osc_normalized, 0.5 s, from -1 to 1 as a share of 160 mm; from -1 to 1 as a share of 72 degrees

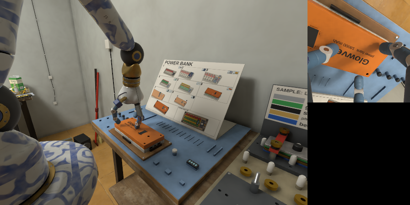R 388 151 925, -2 16 -99, -17 97 16, 73, tips 0 -44 146, 39 22 147, -39 22 147. Base. Camera 197 -349 1184, 48 81 -33, 86 -51 -1

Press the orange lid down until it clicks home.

[-0.002, 0.002, -0.040, 0.005, 0.004, -0.001, -0.06, 0.000, -0.008, 0.005, 0.000, 0.000, 0.000, 0.000, 0.000, 0.000, 0.000, 0.000, 0.000]
